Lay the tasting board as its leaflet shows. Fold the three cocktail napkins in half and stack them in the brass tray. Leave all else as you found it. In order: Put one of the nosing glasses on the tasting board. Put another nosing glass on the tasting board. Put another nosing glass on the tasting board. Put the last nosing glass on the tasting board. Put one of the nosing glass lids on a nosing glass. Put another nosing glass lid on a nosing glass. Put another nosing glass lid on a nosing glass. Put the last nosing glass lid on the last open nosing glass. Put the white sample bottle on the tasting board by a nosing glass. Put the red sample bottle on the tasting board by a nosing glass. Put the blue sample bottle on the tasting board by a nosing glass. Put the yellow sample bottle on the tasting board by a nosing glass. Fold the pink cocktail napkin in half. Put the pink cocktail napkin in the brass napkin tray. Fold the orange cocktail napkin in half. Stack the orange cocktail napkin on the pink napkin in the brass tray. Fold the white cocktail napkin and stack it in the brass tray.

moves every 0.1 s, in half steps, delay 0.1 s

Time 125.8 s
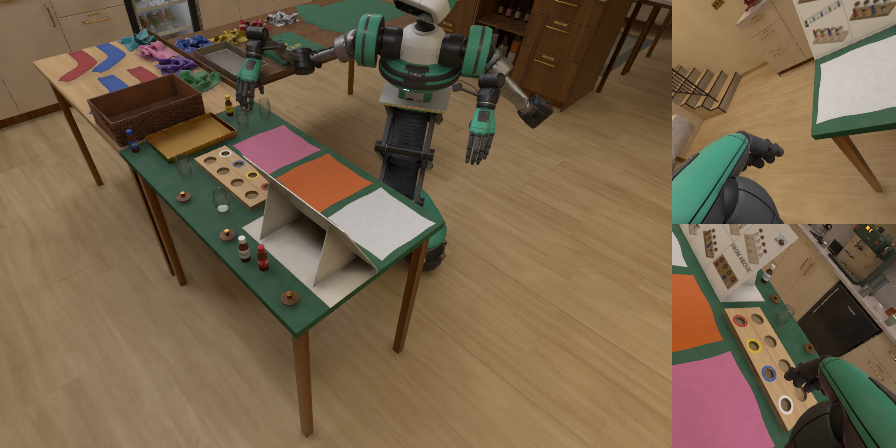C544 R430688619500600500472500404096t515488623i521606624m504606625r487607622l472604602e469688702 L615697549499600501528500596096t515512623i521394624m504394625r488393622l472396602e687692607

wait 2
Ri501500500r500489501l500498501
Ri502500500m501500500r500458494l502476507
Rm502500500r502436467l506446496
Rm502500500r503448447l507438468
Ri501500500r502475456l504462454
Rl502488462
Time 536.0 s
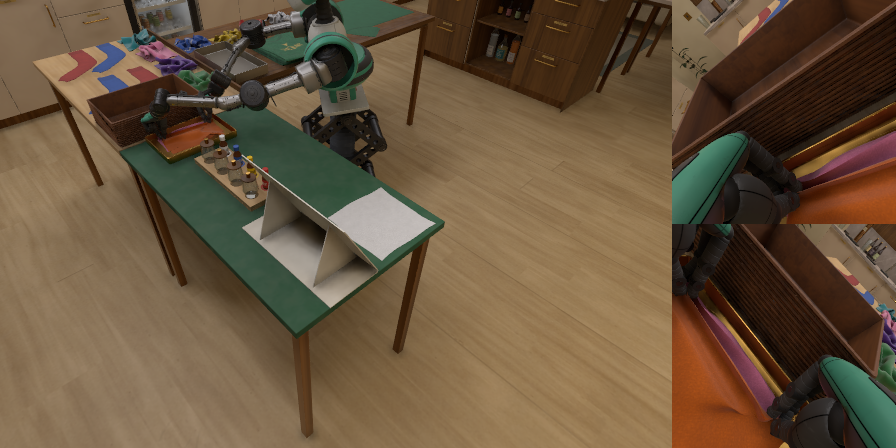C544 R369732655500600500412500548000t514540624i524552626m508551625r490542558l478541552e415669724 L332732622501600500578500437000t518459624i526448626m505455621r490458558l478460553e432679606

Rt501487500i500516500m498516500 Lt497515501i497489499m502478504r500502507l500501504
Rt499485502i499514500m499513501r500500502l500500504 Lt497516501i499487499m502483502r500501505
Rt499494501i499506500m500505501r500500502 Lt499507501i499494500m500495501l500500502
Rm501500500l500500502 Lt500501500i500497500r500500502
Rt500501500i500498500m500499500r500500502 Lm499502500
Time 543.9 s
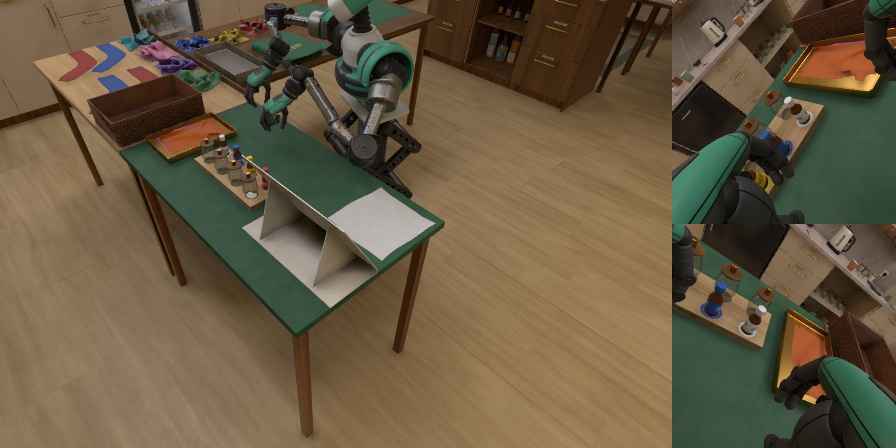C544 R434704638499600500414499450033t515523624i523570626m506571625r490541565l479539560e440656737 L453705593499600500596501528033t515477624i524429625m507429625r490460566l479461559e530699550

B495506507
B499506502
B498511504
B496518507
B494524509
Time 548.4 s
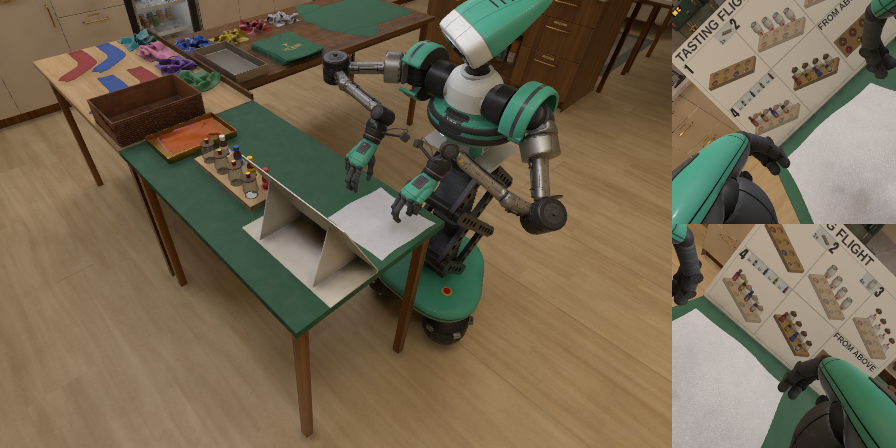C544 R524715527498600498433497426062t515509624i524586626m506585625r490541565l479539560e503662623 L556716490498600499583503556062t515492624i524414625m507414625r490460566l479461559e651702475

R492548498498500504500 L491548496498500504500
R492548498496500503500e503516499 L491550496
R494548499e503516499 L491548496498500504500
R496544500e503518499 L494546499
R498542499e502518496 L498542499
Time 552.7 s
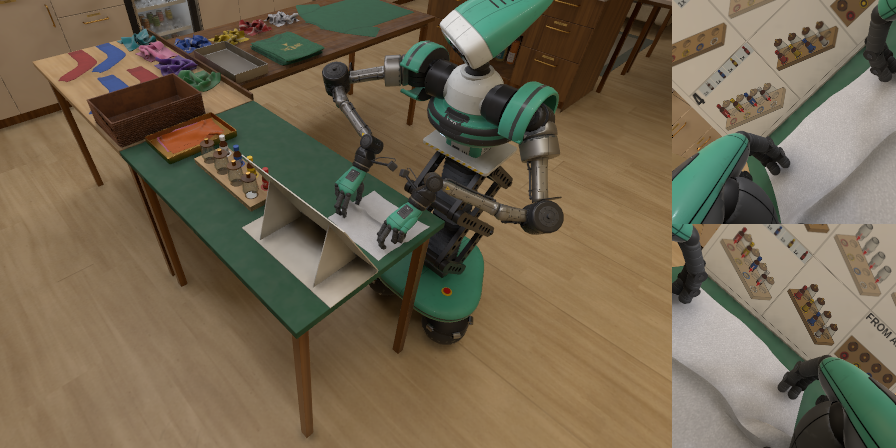C544 R516735521497600496433495426060t515510624i524586626m506585625r490541565l479539560e504670619 L547737483496600497583505555059t515489624i524414625m507414625r490460566l479461559e652707479

R500502500t500502500i500496500m500495500 L500502500t500494500i500506500m500505500
R503502504t500501500i500496500 L502502501
R505502504i500496500m500495500 Li500505500m500505500
R504502506i500495500m500495500 L502502501i500505500m500505500
R504504506i500495500m500495500 L502502501t500495500i500505500m500505500
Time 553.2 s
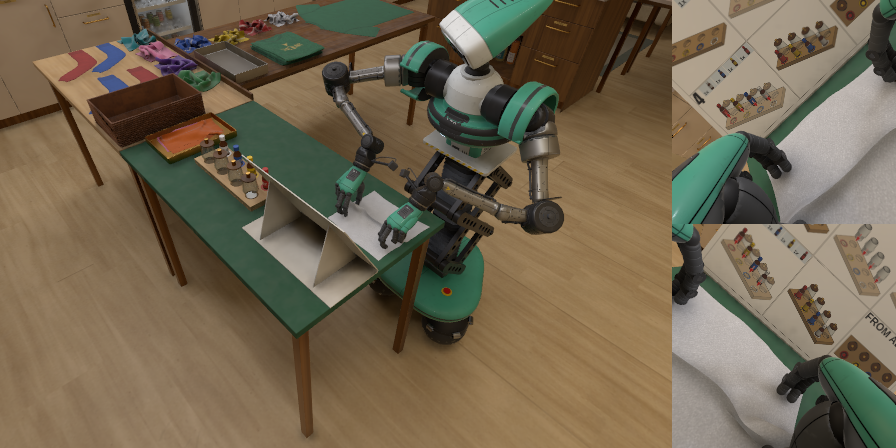C544 R517735522496600496433495426051t515513624i523580626m506579625r490541565l479539560e504670620 L547737484496600497583505555050t515487624i524422625m507421625r490460566l479461559e652707479

R505504507i500495500m500495500 L504502502i500505500m500505500
R506504505i500495499m500495500 L504502502i500505500m500505500
R506504505i500494500m500495500 L504502502t500496500i500505500m500505500
R505504507i500495500m500495500 L504502502t500496500i500505500m500505500
R505504507i500496500m500495500 L505502503t500496500i500505500m500505500
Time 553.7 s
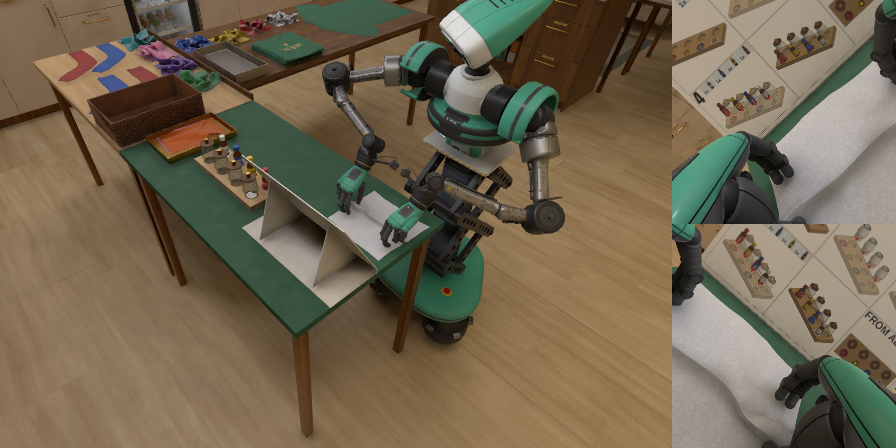C544 R518735523496600496433494426040t515516624i523572625m506571625r490541565l479539560e504670621 L548737484495600497583505555038t515483624i524430625m507429625r490460566l479461559e653707479

R505504507i500495500m500495500 L505502503t500495500i500505500m500505500
R507504508i500495500m500495500 L505502503t500496500i500505500m500505500
R507504508i500495500m500495500 Lt500496500i500505500m500505500
R505504507i500495500m500495500 L504502502t500496500i500505500m500505500
R505504507i500495500m500495500 L505502503t500495500i500505500m500505500
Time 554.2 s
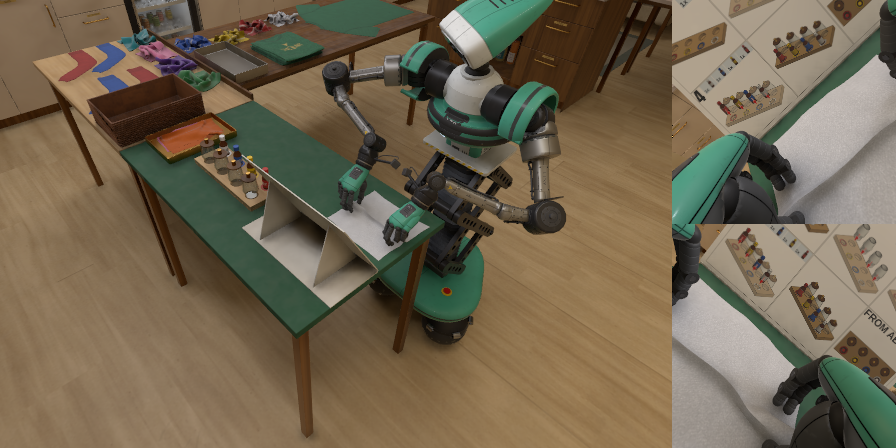C544 R519735524496600496433494426031t515517624i523565625m506563625r490541565l479539560e504670622 L549737485495600497583505555026t515478624i524437625m507437625r490460566l479461559e654707479

R506504505i500495500m500495500 L505502503t500495500i500505500m500505500
R508504506i500495500m500495500 L505502503t500495500i500505500m500505500
R507504508i500495500m500495500 L504502502t500495500i500505500m500505500
R505504507i500495500m500495500 L504502502t500495500i500505500m500505500
R505504507i500494500m500495500 L504502502t500494500i500505500m500505500
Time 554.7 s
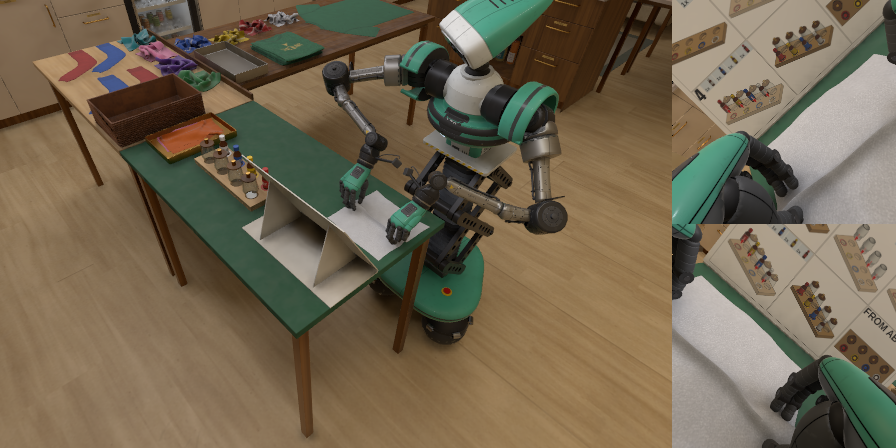C544 R520735525496600496433494426023t515518624i524557626m506555625r490541565l479539560e504670623 L550737486495600497583505555013t515473625i524445626m507444625r490460566l479461559e655707479

R506504505i500494500m500495500 L504502502t500494500i500506500m500505500
R505504504i500494500m500495500 L504502502t500493500i500506500m500506500
R503504504i500494499m500495500 Lt500493500i500506499m500506500
Rt500508500i499496498m500497498 Lt500492500
Rt501522496i497491496m499492495r500500498l500500498 Lt500491499
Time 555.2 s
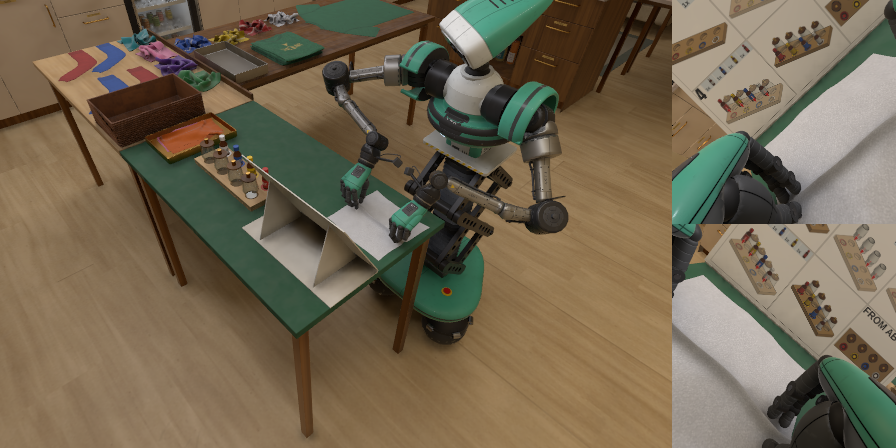C544 R521735526496600496433494426014t515519624i523548625m506548625r490541565l479539560e504670623 L551736486495600497583506555002t515468626i525451625m507451626r490460566l479461559e655707479

Rt503535490i496486493m498487491r500500497 Lt500489497i498503499m499505498
R498502499t504536488i496486494m498486492l501500497 Lt502475491i496510496m498511494r500499498l500500498
Ri496487493m498487493r500500497 L501502498t504464484i494516493m497516490r500500497
Rt503530488i497486493r500500497l501501497 Lt505461480i494517491m497518488l501500497
Rt503531487i496487493m498487492 Lt505462481r500500497
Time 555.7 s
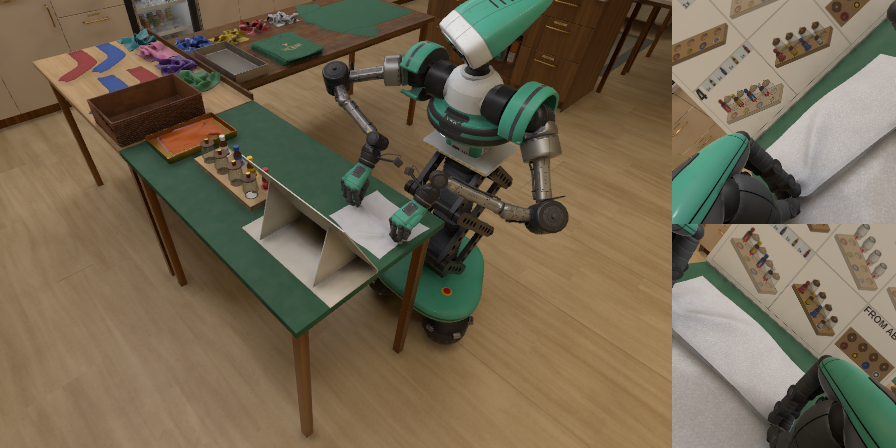C544 R521735526496600496433495426000t516530623i522543623m506544623r490541561l479540556e504671623 L551736486495600497583506555000t515465625i523452625m507453626r490460564l479461557e655707479

Rt503532487i495488493r500500497l500500498 Lr500500497l501500498
Ri495488493l500500498 Lr500500497l500500498
Rt503532486r500501497l500500498 Lr500500497l500500498
Rt503532486l500501498 Lr500500497l500500498
R498498499504500497500l500501498 L501502498503500495500l500499498
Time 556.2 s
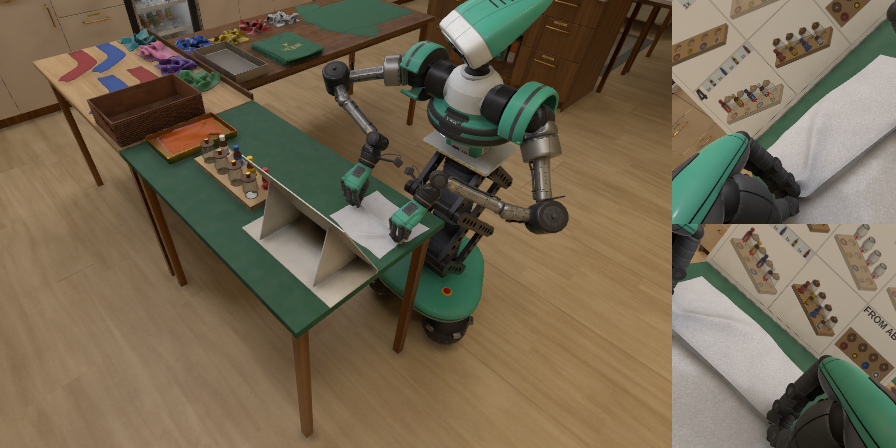C544 R521735526496600496433495426000t516531623i523544623m506544624r491541557l479541553e504671623 L551736486495600497583506555000t514464625i523452625m506453626r491460559l479461554e655707479

R498494499508500493500r499501499 L501498498505500489500r500499498l500499498
R498486499508500493500r499501499l500501499 L501488498505500489500
R498476499i494487493m498486491l500501499 L500478500r499499498l500499499
R500468500r500501499 L500468500r499499499l500499499
R500462500 L502462501
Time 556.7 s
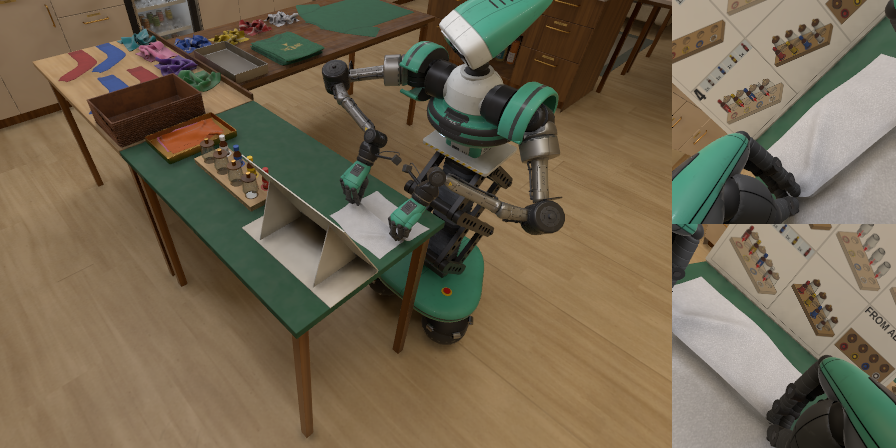C544 R521731526500600500433500426000t516532623i523544624m506544624r490542556l478542551e504668623 L551732486501600500583499556000t514464625i523452625m506453626r490459557l478459552e652706478

R499458502 L501460498r500498499l500499499
R499458502 L501460498t504470484i495515493m498512492
R500458500e498478504 L501460498
R500460500e498478504 L503458499
R500458500e498480504 L502458501
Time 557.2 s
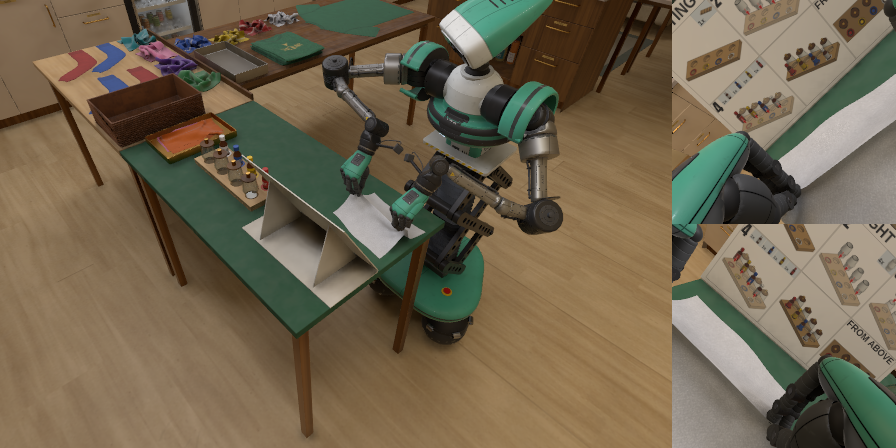C544 R521721526500600500433500426000t516532623i523545624m506544624r490543556l478542551e504664623 L551722486500600500583500556000t516457623i524453624m506457624r490457556l478458551e649703476

R499460502e498484504 L504460502
R499458502e498482504 L502460501
R500458500 L502460501
R500458500 L504458502
R500460500 L504458502
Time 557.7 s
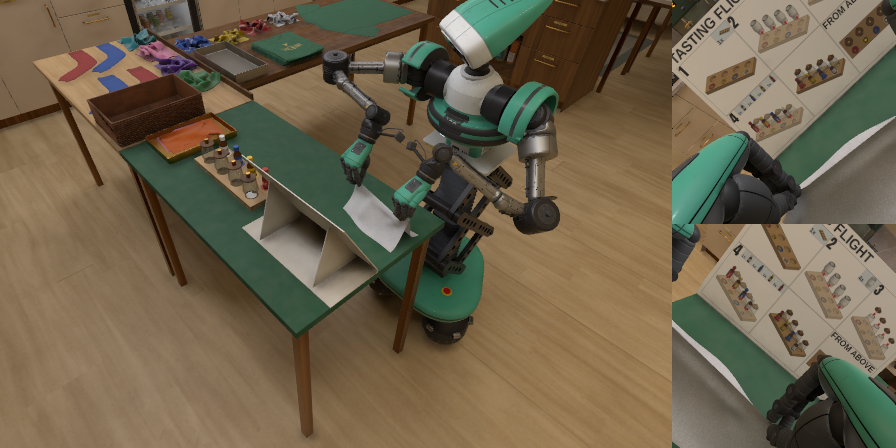C544 R521711526500600500433500426000t516532623i523545624m506544624r490543556l478542551e503659624 L551712487500600500583500556000t515457623i524454624m506457624r490457556l478458551e645701474

R500458500 L504458502
R500458500500498500500 L504460502
R500462500 L506464501
R500466500500498500500 L504466500
R500474500500498500500 L504472502
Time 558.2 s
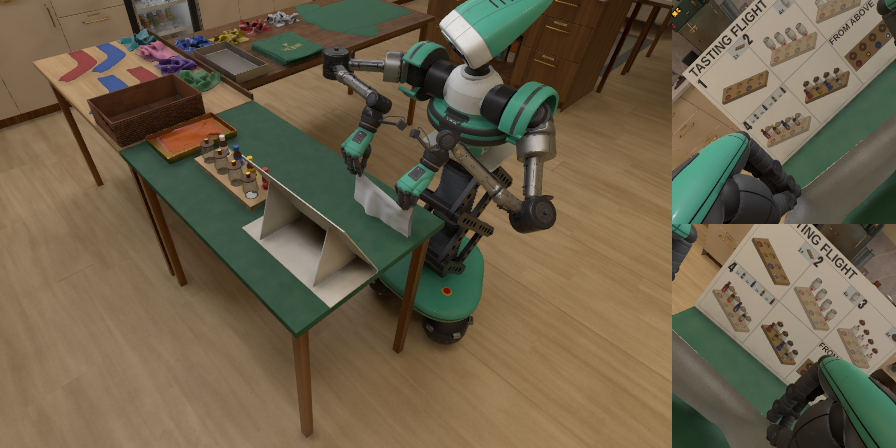C544 R521700526500600500434500425000t516532623i523545624m506544624r490543556l478542551e503656624 L552701487500600500583499555000t516457623i524454624m506457624r490457556l478458551e641698473

R500482500 L502482501
R499490502 L502492501
hold
hold
hold
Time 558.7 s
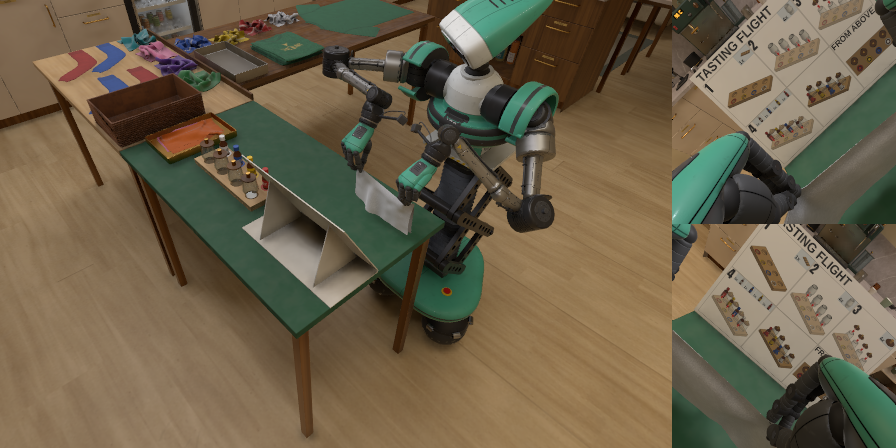C544 R521698526500600500434500425000t516532623i524545624m506544624r490543556l478542551e503655624 L553699488500600500583499555000t516457623i524454624m506457624r490457556l478458551e639698472

L500500500498500499500
hold
hold
L501500498
hold
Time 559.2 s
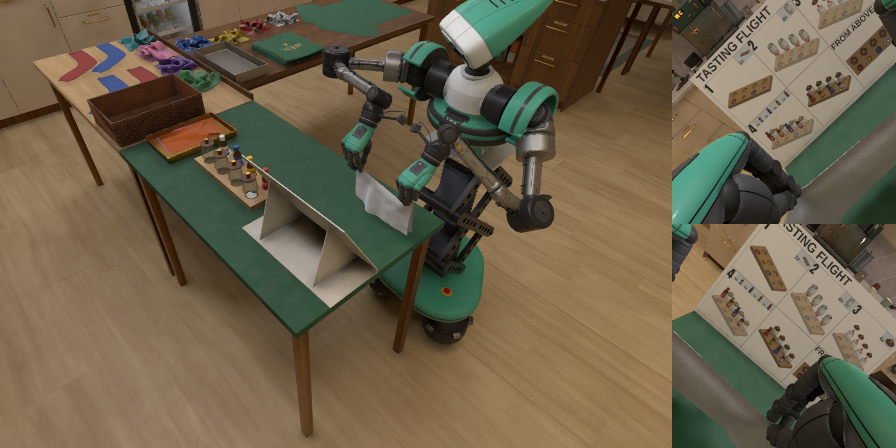C544 R521698526500600500434500425000t516532623i524545624m506544624r490543556l478542551e503655624 L553699488501600500583500555000t516457623i524454624m506457624r490457556l478458551e639697472

hold
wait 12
B501495498
B503487495
R496500503 B505476491
B506467487
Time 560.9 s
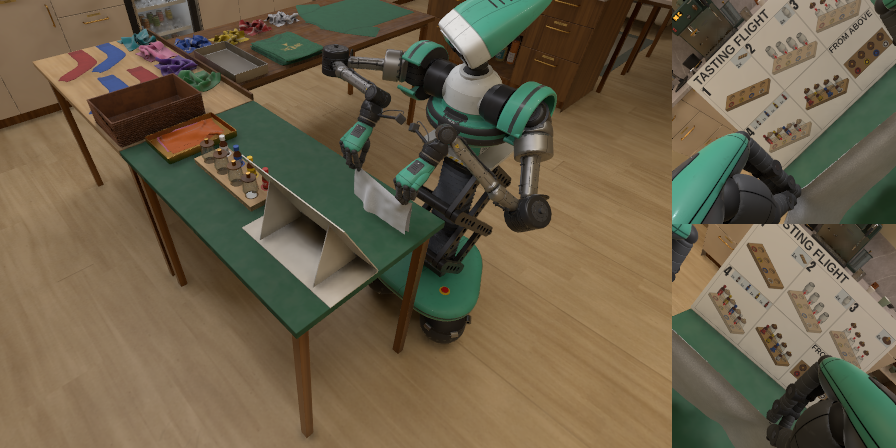C544 R516698532500600501433500426000t516532623i524545624m506544624r490543556l478542551e500655628 L546700492500600500584500554000t516457623i524454624m506457624r490457556l478458551e634697475

B508459483
B510452480
B511444478
B511438476
B512433473
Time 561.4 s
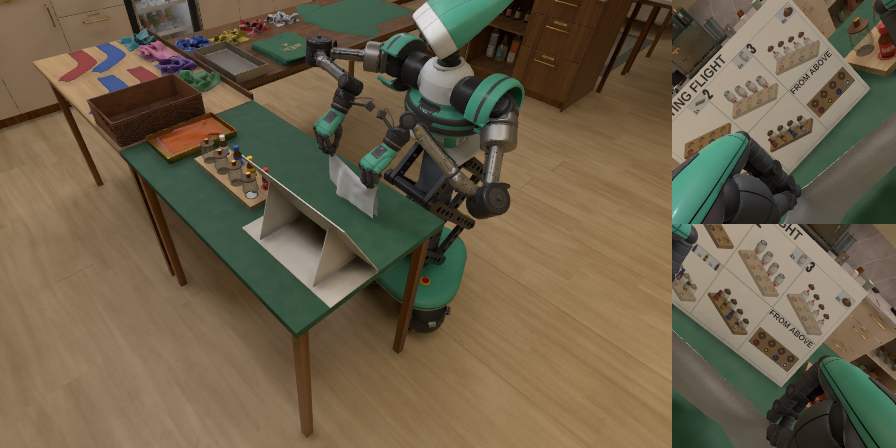C544 R490698558500600501427500432000t516532623i524545624m506544624r490543556l478542551e483655653 L517700516501600500588500547000t516457623i524454624m506457624r490457556l478458551e606697491

B513430471
B513428471
B513427471
B514427471
B513429472
